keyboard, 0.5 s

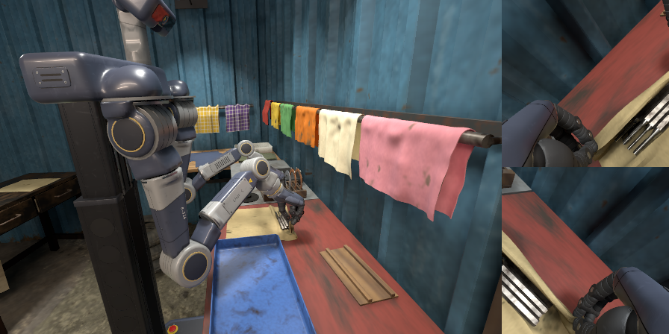R 112 411 713, 4 100 1, 95 -4 31, 0, tips 19 46 122, 23 58 126, 8 54 124, -10 43 56, -22 42 51. L 87 411 924, 4 100 -1, -99 4 10, 0, tips 18 -54 119, 23 -58 125, 5 -46 120, -11 -43 56, -22 -42 51. Base. Camera 1290, -1 29 96, 100 5 0

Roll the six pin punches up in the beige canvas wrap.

R> a15 f9 s1 L> a14 f9 s1
